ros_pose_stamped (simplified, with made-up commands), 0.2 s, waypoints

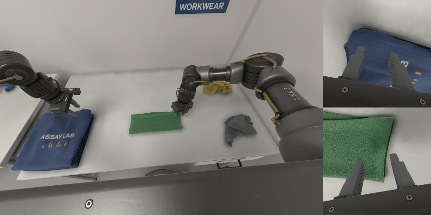R 494 -147 824, -1 6 -100, 28 -96 -6, 43. L 496 406 942, 14 0 -99, -99 -1 -14, 40. Base. Head -5 55. Camera 121 -5 1449, 57 -5 -82, -9 -100 0
right_pose: {position: {x: 0.4935, y: -0.1470, z: 0.8236}, orientation: {x: -0.989, y: -0.142, z: 0.003, w: 0.030}}
right_gripper: {position: 0.0430}
left_pose: {position: {x: 0.4955, y: 0.4064, z: 0.9419}, orientation: {x: -0.708, y: 0.703, z: -0.051, w: 0.048}}
left_gripper: {position: 0.0402}
base: {forward: 0.0000, left: 0.0000, turn_left: 0.000}
head: {pan: -0.086, tilt: 0.961}

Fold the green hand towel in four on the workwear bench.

right_pose: {position: {x: 0.4894, y: -0.1486, z: 0.7996}, orientation: {x: -0.998, y: -0.009, z: 0.000, w: 0.068}}
left_pose: {position: {x: 0.4955, y: 0.4062, z: 0.9423}, orientation: {x: -0.708, y: 0.703, z: -0.047, w: 0.048}}
base: {forward: 0.0000, left: 0.0000, turn_left: 0.001}
head: {pan: -0.084, tilt: 0.960}
